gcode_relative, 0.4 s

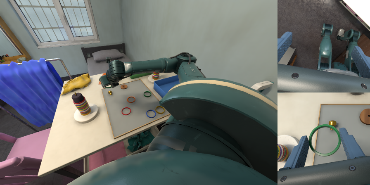R 520 -297 165, 70 -12 -71, -16 -99 1, 57. L 351 225 343, 0 0 -100, 0 -100 0, 110. Base. Head -50 41. Camera 84 -64 489, 49 -58 -65, -76 -65 0

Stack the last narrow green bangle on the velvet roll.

T1 G91 G1 X18.6 Y78.0 Z29.6 A0.3 B0.0 C16.6 S50.7
